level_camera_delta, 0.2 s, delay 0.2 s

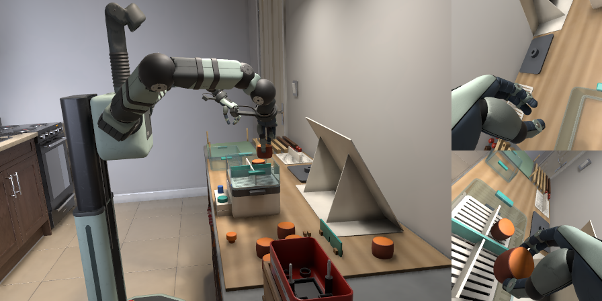R 108 242 1032, -1 100 0, 26 0 97, 41, tips 13 12 105, 21 66 105, 5 66 105, -9 36 48. L 14 244 1592, 0 100 0, -91 0 41, 16, tips 13 -25 104, 20 -54 105, 5 -53 105, -8 -34 55. Base. Camera 462, -1 23 97, 100 6 0

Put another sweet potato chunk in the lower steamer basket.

R497527500500500500485t501512498i499494499m500494499r500500500 L499500501500500500501t500500500m500500500r500500499 B500500500
